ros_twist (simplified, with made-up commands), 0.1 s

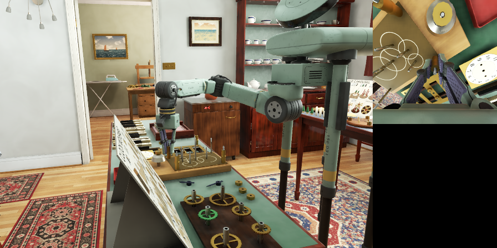R 676 -116 74, 0 0 -100, 84 -55 0, 15. Base. Camera 865 943 415, -24 -95 -22, -97 25 -2

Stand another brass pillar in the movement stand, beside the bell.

twist: {linear: {x: 0.000, y: 0.000, z: 0.000}, angular: {x: 0.00, y: 0.00, z: 0.00}}
gripper: {position: 0.026}
cmd_vel: {linear: {x: 0.000, y: 0.000}, angular: {z: 0.00}}
